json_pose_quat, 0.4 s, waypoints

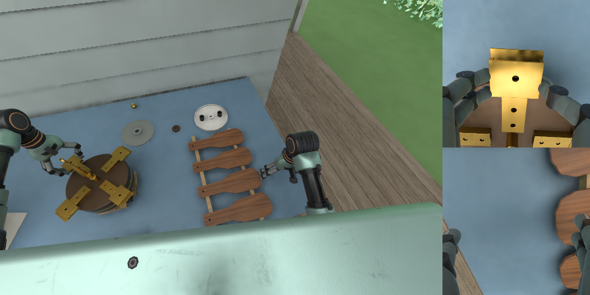R 359 -269 80, 0 0 -100, 0 100 0, 126, tips 0 -75 146, 12 74 147, -12 74 147. L 455 525 152, -2 -2 -100, 82 -58 -1, 52, tips 0 34 145, 12 -35 146, -12 -35 146. Base. Camera 119 -6 750, 50 -5 -87, -10 -99 0
{"right": {"position": [0.359, -0.269, 0.080], "rotation": [0.001, 0.000, -1.000, 0.000], "gripper": 0.126, "thumb": [0.000, -0.075, 0.146], "index": [0.012, 0.074, 0.147], "middle": [-0.012, 0.074, 0.147]}, "left": {"position": [0.455, 0.525, 0.152], "rotation": [0.003, 0.888, 0.460, -0.014], "gripper": 0.052, "thumb": [0.000, 0.034, 0.145], "index": [0.012, -0.035, 0.146], "middle": [-0.012, -0.035, 0.146]}, "base": [0.000, 0.000, 0.000]}

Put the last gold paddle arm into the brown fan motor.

{"right": {"position": [0.358, -0.269, 0.080]}, "left": {"position": [0.455, 0.524, 0.142], "gripper": 0.037, "thumb": [0.000, 0.008, 0.138], "index": [0.012, -0.012, 0.141], "middle": [-0.012, -0.013, 0.141]}}
